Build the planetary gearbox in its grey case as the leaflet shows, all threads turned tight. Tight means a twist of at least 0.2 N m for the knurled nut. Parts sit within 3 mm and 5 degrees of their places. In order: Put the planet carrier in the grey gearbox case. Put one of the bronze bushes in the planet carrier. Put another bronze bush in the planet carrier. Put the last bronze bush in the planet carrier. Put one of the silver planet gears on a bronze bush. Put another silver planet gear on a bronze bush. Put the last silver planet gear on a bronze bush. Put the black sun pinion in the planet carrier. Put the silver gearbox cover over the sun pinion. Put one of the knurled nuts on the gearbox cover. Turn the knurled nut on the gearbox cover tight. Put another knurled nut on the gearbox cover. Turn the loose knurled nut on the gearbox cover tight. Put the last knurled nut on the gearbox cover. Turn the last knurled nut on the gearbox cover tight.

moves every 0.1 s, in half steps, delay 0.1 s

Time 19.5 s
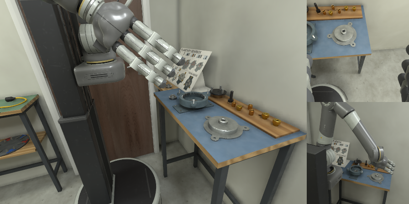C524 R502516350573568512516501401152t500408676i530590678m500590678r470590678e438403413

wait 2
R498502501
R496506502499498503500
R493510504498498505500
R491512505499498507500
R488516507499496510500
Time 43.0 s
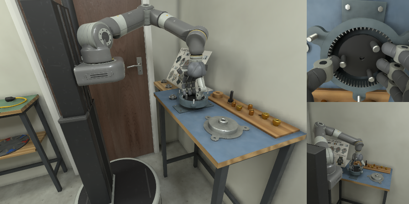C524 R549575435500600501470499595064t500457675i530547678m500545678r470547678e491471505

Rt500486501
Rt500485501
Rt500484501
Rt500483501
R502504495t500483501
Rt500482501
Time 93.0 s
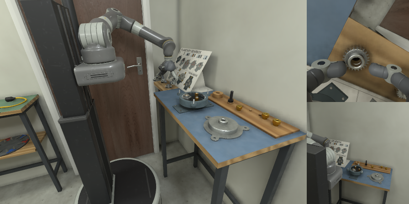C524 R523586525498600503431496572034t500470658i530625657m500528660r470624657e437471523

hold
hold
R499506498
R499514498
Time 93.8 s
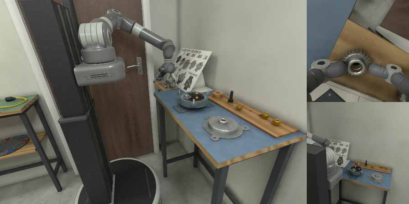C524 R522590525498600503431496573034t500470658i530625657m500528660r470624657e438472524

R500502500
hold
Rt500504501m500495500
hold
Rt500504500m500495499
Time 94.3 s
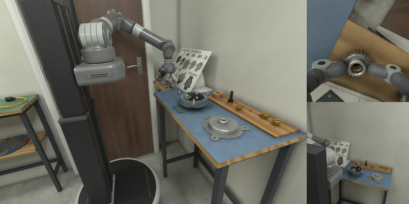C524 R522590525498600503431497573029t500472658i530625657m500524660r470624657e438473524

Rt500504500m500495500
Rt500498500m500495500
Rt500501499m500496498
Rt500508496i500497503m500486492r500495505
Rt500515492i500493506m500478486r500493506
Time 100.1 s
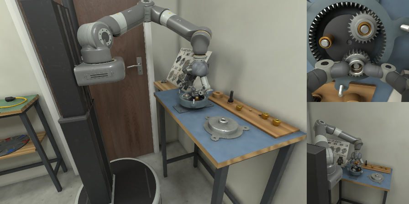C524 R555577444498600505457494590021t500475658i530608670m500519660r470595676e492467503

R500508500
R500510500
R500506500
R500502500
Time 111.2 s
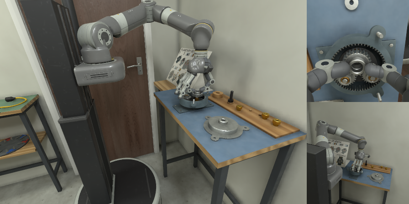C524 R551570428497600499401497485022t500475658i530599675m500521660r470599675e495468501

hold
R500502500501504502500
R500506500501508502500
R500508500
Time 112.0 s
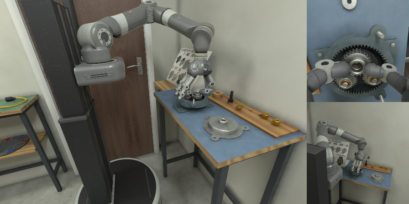C524 R551573428496600500401496488022t500475658i530599675m500521660r470599675e496469500

R499508498
R500510500
R500510500t500517490r500499500
R500508500
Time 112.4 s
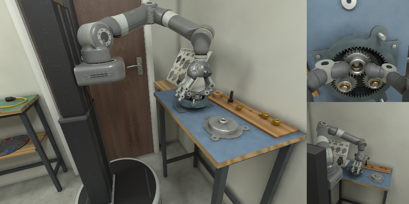C524 R551575428496600500401496488022t500475658i530599675m500520660r470599675e496470500

R500508500
R500508500r500497501
R500508500
R500508500
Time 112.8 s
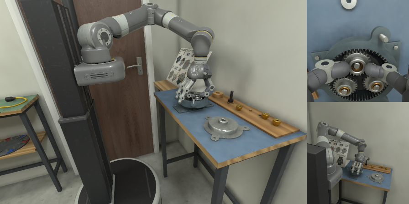C524 R551577428496600500401496488022t500475658i530599675m500520660r470596676e497471500

R500508500
hold
R498502501
hold
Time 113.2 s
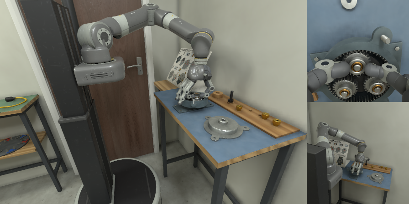C524 R551578428496600500401496488022t500475658i530599675m500520660r470595676e497472500

hold
hold
hold
hold
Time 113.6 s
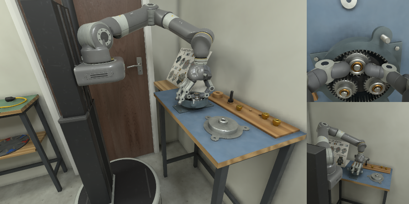C524 R551578428496600500401496488022t500475658i530599675m500520660r470595676e497472500

R500498500
hold
hold
hold
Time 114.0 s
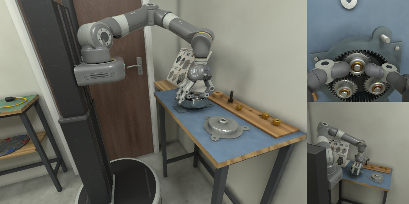C524 R551578428496600500401496488022t500475658i530599675m500520660r470595676e497472500

R500500500t500511494m500484492
Rt500502499m500497499
Rt500499500m500501500
Rt500497500m500503500
Rt500496500m500504500
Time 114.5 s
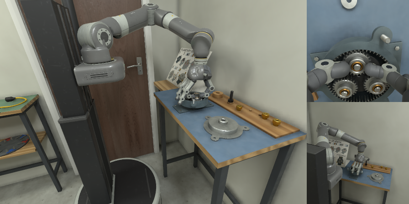C524 R551578428496600500401496488023t500475658i530599675m500521660r470595676e497472500

Rt500494500i500505497m500506500r500505497
Rt500496500i500514491r500516491
Rt500498500i500519487r500517490
Ri500515489r500516490
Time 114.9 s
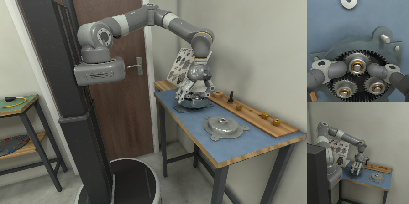C524 R551578428496600500401496488033t500470657i530608670m500527660r470605671e497472500

Ri500512491r500513491
R500494500i500508494r500510492
R499480498i500505496r500507494
R503466501502502499500t500501500m500499499r500505496
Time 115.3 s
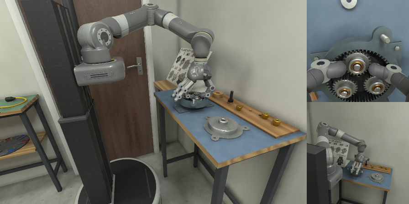C524 R551577428496600500401496488034t500470658i530624658m500527660r470621660e497471500

R515458503504506498500t500506498i500498501m500491496r500499501
R531462503505516497500t500502500i500501499m500499500r500501499
R546478505509532495500t500507498i500501499m500491497r500497503
R556494506512544493500t500500501i500505496m500501502r500502498
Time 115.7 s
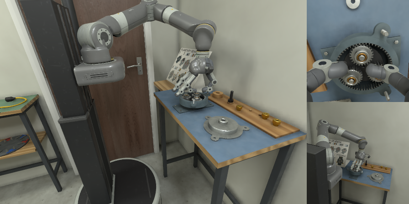C524 R556569429498600503400498498027t500473657i530620661m500523658r470623658e498464496

R564500508514550492500t500501500i500503497m500496500r500499500e529490466
R569500510515550490500t500500501i500504497m500503502r500501499e527492467
R572500511515550490500r500505496e525496470
R570500512515550490500r500505496
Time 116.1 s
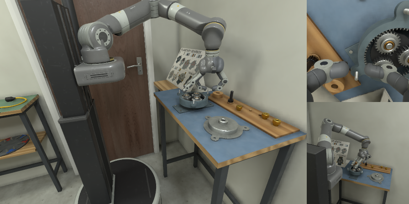C524 R571569431508599513406503535024t500474657i530625657m500521659r470620661e504463488

R572500511515550490500
R570500512515550490500
R569500510512550489500r500501499
R565500510512548489500
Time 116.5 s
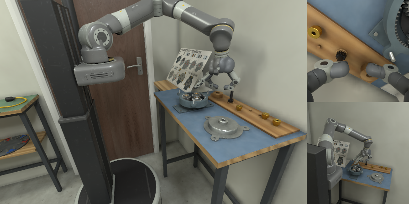C524 R587569434520596518428503569025t500474658i530624658m500523660r470623658e508462483

R556500511513544491500
R542506507510534492500
R527518504504518495500e506520503
R515522503501506497500
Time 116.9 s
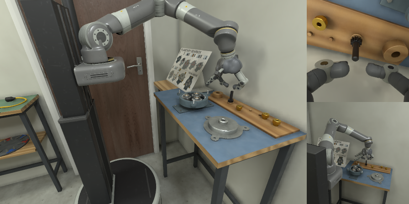C524 R599570435531593518451500587025t500474658i530624658m500523660r470623658e510464482

hold
hold
hold
R500500500500500500500
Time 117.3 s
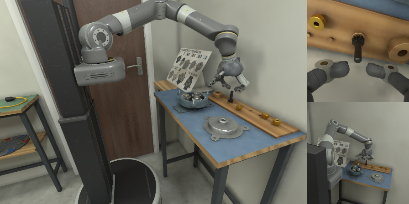C524 R600572435532593517452500588025t500474658i530624658m500523660r470623658e510465482

hold
hold
R498512501
R498524501
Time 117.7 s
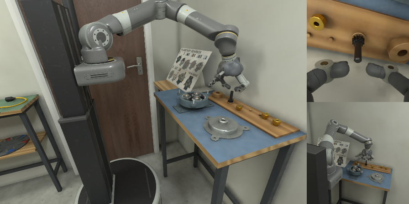C524 R600572435532593517452500588025t500474658i530624658m500523660r470623658e511466482

R500526500
R501522502
R501516502
R500510500
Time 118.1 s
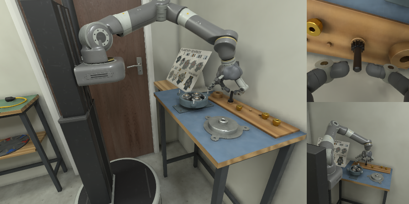C524 R600578436532593517452500588025t500474658i530624658m500523660r470623658e512469482

R500506500
hold
hold
Rt500504500m500496500
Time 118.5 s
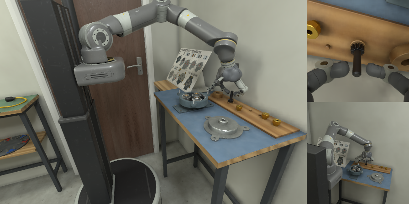C524 R600579436532593517452500588025t500474658i530624658m500523660r470623658e512469482

Rt500505500
Rm500496500
Rt500504500m500496500
Rm500496500
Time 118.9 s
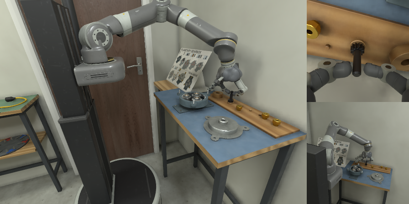C524 R600579436532593517452500588016t500479658i530624658m500518660r470623658e512469482

Rt500503500m500496500
Rt500504500m500496500
Rt500499500m500499500
Rt500501499i500500499m500497499r500501499
Rt500503497i500497503m500494496r500497502
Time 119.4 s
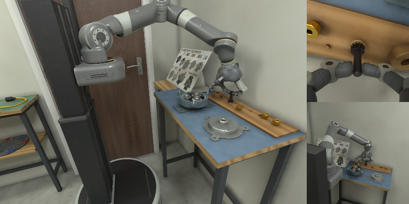C524 R600579436532593517452500588011t500481658i530624658m500515660r470623658e512469482

R500498500t500505497i500493506m500491495r500493506
R500482500i500492506m500492496r500491507
R497464499t500506498i500491507m500492497r500493505
R493448499i500493505r500494504
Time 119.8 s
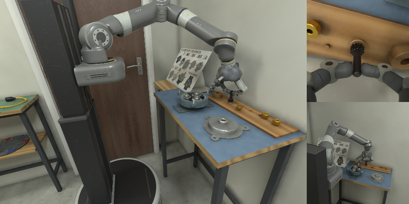C524 R600576436532593517452500588009t500481657i530615665m500514659r470614666e511467482

R484440500500502500500i500493505m500491496r500494504e476464511
R464444501500508500500i500496503r500493504e464462522
R444454501499516503500e453458530
R425472500499524503500r500495503e444462540
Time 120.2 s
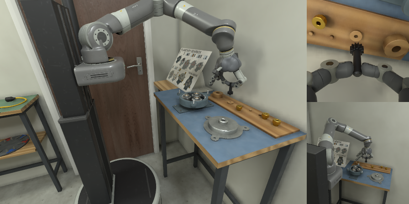C524 R594564436533593516456500590008t500482658i530608670m500514660r470605671e503458486

R411488500500530500500r500495503e436468546
R403498503500532500500e432472546
R399498503500530500500e428474544
R400500500499530503500e428478539
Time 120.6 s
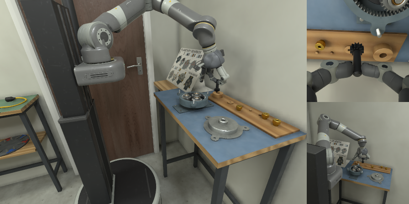C524 R574562436536593508478500597008t500482658i530608671m500514660r470600674e488451496

R402500501499528503500e430480534
R416500500498526501500e436484528
R432502501498522501500e447488520
R457514501501514502500e474500514
